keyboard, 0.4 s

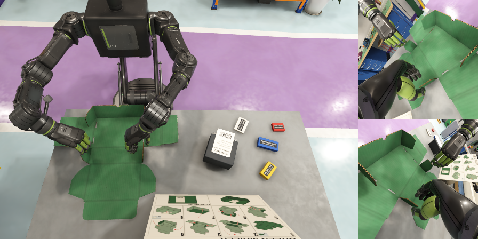R -391 754 277, -12 98 -18, 99 12 1, 29, tips 15 25 125, 21 69 125, 4 69 125, -12 69 121, -28 72 109. L -142 751 284, 14 98 -17, 99 -13 6, 29, tips 15 -24 125, 21 -69 125, 4 -69 125, -12 -70 122, -28 -72 109. Base. Camera 1657, 1 89 46, 100 -2 0

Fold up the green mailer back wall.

R> d3 f40 w1 x1 L> a1 f41 w1 x1
